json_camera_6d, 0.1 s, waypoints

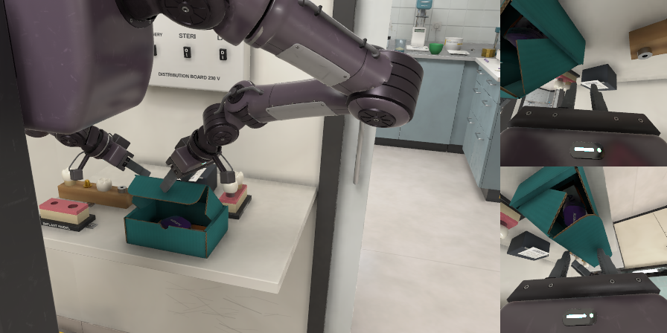R -168 34 1027, -53 56 63, -59 29 -75, 52. L -276 13 1159, 58 47 66, -62 -26 74, 26. Base. Camera 582, 2 -93 -37
{"right": {"position": [-0.168, 0.034, 1.027], "rotation": [0.606, 0.775, -0.179, -0.592, 0.289, -0.752], "gripper": 0.052}, "left": {"position": [-0.276, 0.013, 1.159], "rotation": [-0.522, 0.842, -0.140, -0.621, -0.262, 0.739], "gripper": 0.026}, "base": [0.000, 0.000, 0.000]}

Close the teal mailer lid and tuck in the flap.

{"right": {"position": [-0.168, 0.035, 1.027], "rotation": [0.605, 0.776, -0.179, -0.592, 0.288, -0.753], "gripper": 0.052}, "left": {"position": [-0.258, 0.014, 1.166], "rotation": [-0.577, 0.802, -0.157, -0.567, -0.255, 0.783], "gripper": 0.026}, "base": [0.000, 0.000, 0.000]}
